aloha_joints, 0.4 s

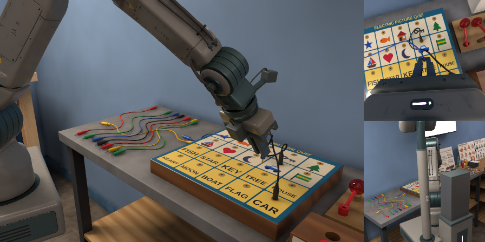R joints 32 28 -9 102 49 35 -80, 572 -309 926, 54 4 -84, 6 -100 0, 10. Torso joints 437. Base. Camera 96 -759 1222, 48 81 -34, 86 -51 0
[0.566, 0.483, -0.149, 1.782, 0.860, 0.610, -1.403, 0.09, 0.437, 0.000, 0.000, 0.000]

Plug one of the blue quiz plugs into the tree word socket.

[0.612, 0.516, -0.097, 1.792, 0.940, 0.567, -1.497, 0.00, 0.438, 0.000, 0.000, 0.000]
